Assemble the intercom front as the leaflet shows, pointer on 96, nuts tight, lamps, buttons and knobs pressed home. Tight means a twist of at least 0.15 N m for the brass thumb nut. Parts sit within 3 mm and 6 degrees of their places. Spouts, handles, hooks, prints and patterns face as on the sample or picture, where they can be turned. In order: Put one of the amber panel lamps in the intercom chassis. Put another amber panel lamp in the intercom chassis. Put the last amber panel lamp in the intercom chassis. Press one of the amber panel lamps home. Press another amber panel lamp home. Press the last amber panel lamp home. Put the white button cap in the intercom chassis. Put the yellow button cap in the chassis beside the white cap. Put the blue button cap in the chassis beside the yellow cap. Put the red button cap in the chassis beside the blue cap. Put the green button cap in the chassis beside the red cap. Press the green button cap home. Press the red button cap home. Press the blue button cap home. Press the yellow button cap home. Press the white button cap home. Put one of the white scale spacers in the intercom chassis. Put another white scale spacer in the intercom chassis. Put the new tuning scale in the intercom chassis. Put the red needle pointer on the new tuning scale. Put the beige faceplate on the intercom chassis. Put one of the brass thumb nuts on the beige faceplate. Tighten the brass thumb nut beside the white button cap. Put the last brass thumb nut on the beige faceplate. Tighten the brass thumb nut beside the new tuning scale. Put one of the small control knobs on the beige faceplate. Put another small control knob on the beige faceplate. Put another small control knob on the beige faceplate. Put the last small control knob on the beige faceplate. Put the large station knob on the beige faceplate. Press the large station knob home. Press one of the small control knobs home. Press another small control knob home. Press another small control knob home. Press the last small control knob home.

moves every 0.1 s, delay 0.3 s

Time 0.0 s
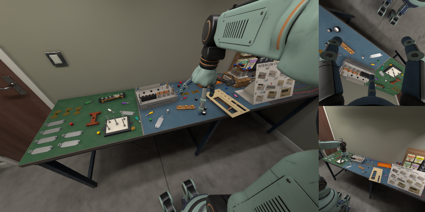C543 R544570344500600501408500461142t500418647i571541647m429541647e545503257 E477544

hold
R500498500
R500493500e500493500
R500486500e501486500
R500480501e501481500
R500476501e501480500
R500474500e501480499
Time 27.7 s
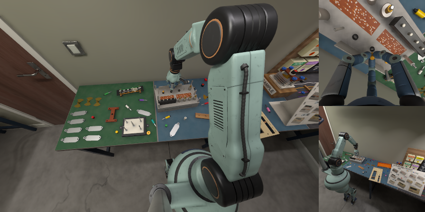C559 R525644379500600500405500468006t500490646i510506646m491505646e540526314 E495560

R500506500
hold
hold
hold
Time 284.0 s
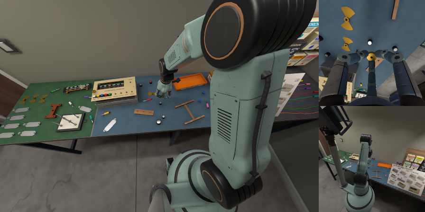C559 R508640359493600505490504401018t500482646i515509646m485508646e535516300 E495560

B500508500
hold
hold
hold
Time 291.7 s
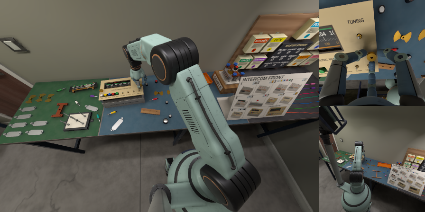C559 R468640382500600500593500463030t500477646i520511646m480512646e512543316 E495560

R500499500500444500500
R500500500500444501500
R500500500499444501500
R500500500499444500500t500500501
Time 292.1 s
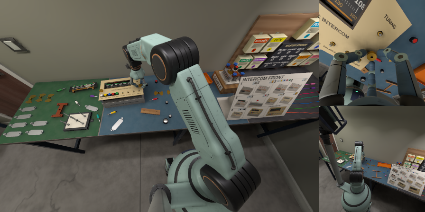C559 R467639382500600500589500546031t500477646i520512646m480512646e512543316 E495560

R500500500500444500500
R500500500500445500500
R500500500500445501500
R500500500499444501500
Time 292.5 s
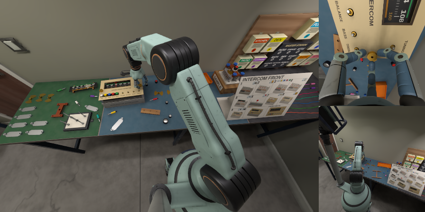C559 R468639382500600500524500597031t500476646i520512646m480512646e512543316 E495560

R500500500500444500500
R500500500500444500500
R500500500500444500500
R500500500500444500500
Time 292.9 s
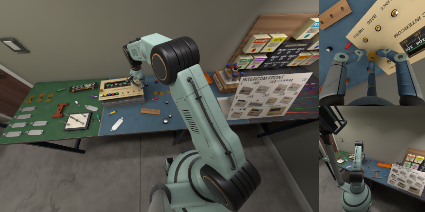C559 R468639382500600500444500583031t500476647i520512646m480512646e512542316 E495560

R500500500499444500500
R500500500499445500500
R500500500500445501500
R500500500500444501500
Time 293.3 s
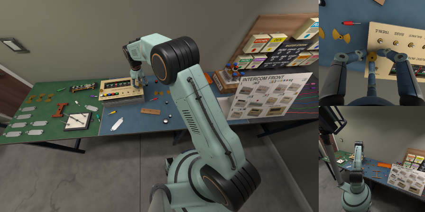C559 R468639382500600500401500512031t500476647i520512646m480512646e512542316 E495560

R500500500500444500500
R500500500500444500500
R500500500500444500500
R500500500500445500500t500506500i496498500m504498500
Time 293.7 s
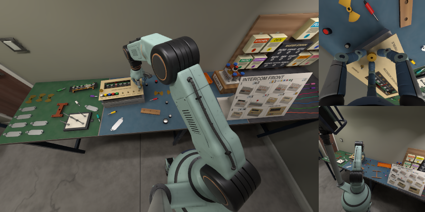C559 R468639382500600500425500433031t500476647i520512646m480512646e512542316 E495560

R500500500500445500500
R500500500499448501500t500505500i496498500m504498500
R500500500499467501500t500502499i499500500m501500500
R500501499500489500500t500505497i496497497m505497497
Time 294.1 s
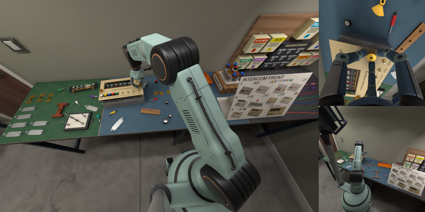C559 R468639382500600500500500400026t500480647i518511646m481511646e512542316 E495560

R500500499t500509496i491494495m511495495
R500500500500500500500t500509496i491495495m511495495
Rt500510496i491495496m511495495
R501499499500504500500t500508497i493496497m508496496
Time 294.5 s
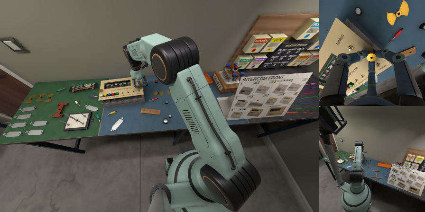C559 R468640382500600500539500408020t500481646i515509645m483509646e512543316 E495560

R501499499500523500500
R500500500500544500500t500508496m509495496
R500500500500554499500t500510495i491495495m510495495
R501499499500556499500t500511495i489494494m511493494
R501500499500555499500m512493493
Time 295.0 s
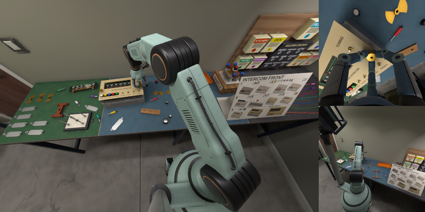C559 R468640382500600500525500403019t500482647i515508645m484509646e512542316 E495560

R501500499500555500500
R501499499501556500500i489493494
R500499500500555499500
R500499500500555499500
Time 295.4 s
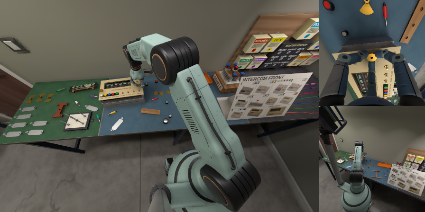C559 R468640382500600500446500416019t500483646i514509645m484509645e512543316 E495560

R501499500500555500500
R501500499500556500500
R500500499500556499500
R500499500500556499500
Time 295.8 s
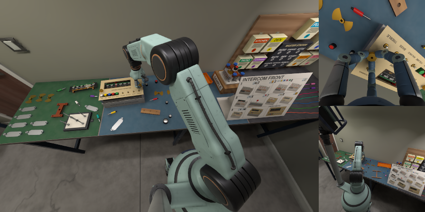C559 R467640382500600500401500484018t500483646i514509645m484509645e512543316 E495560

R500499500501556500500
R501500500501555500500
R501500500500555500500
R500499500500556500500
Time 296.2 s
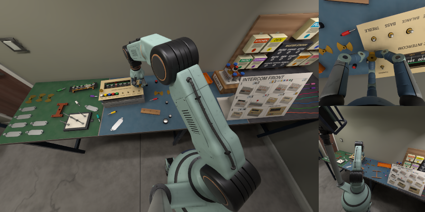C559 R467640382500600500423500564018t500483646i515509645m485509645e512543316 E495560

R500499500500556499500i487493493m511493494
R501500500500555499500
R501500500500555500500
R501500500501555500500
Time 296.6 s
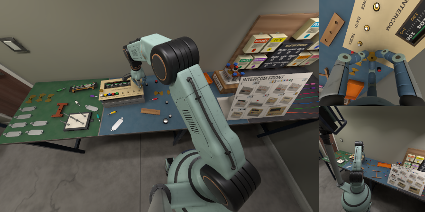C559 R467640382500600500496500600018t500483646i515508645m485509645e512543316 E495560

R501500500501555499500
R501499500500555499500
R501500500500555500500
R501500500500556500500
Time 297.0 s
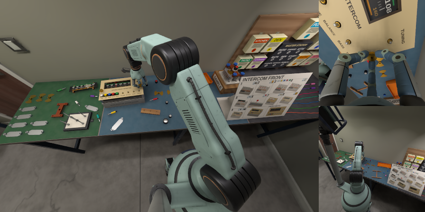C559 R467640382500600500572500569018t500483646i515508645m485509645e512543316 E495560

R501499499500556499500t500508496i490496495m508495496
R501500499500555499500t500503499i497498499m503498499
R501500500500552499500t500499500i501501500m499501500
R501500500500532500500t500497500i503502500m497502500
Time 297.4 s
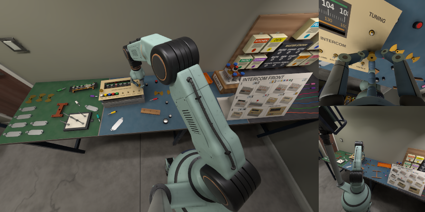C559 R467640382500600500600500492018t500483646i515508645m485509645e512543316 E495560

R500500500500511500500
hold
R500500500m501500500
R500500499500496500500t500498500i501501501m500500501
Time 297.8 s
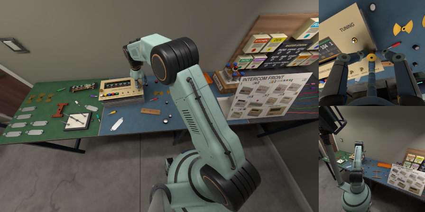C559 R468640382500600500572500431023t500480647i516509645m483510645e512543316 E495560

R500500499500476500500i501501501m499501501
R500500500500455500500i501501501
R500500500500446500500i501501500
R500500500500445501500i501501500m499501500
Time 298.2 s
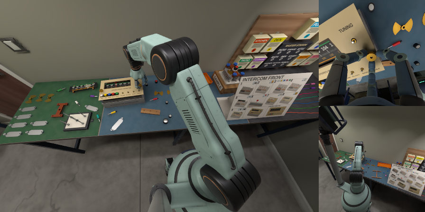C559 R468640382500600500572500431026t500478646i518510645m482510645e512543316 E495560

R500500500500445501500m499501500
R500500500500445500500t500499500
R500499500500445500500m499500500
R500499500499444500500
